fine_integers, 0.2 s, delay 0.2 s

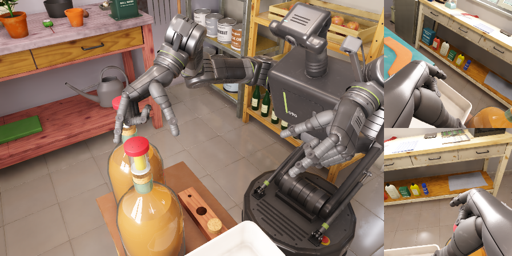R 753 24 455, 33 59 -74, 88 -48 1, 67, tips 15 -9 124, 15 102 124, 7 44 74, -10 40 66, -22 39 61. L 566 223 437, 58 -56 -59, -70 -72 -1, 64, tips 15 7 125, 15 -101 125, 6 -44 74, -10 -40 66, -22 -39 59. Camera 957 443 800, -48 -64 -59, -78 62 -4
75336,2391,45488,-22635,-13566,-8789,6727,1496,-928,12354,1484,10234,12449,651,4364,7378,-1045,4014,6620,-2201,3903,6071,56638,22292,43714,23444,-9562,12004,6388,1460,674,12464,1471,-10055,12515,637,-4372,7398,-996,-4047,6567,-2166,-3920,5924

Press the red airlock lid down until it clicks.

68698,-3828,46867,-21638,-13035,-9986,6699,1503,-907,12344,1558,10211,12453,652,4365,7389,-1056,4020,6616,-2156,3878,6053,56812,22153,43539,23476,-9570,11955,6416,1470,709,12459,1470,-10074,12509,639,-4377,7366,-999,-4055,6551,-2152,-3917,5916
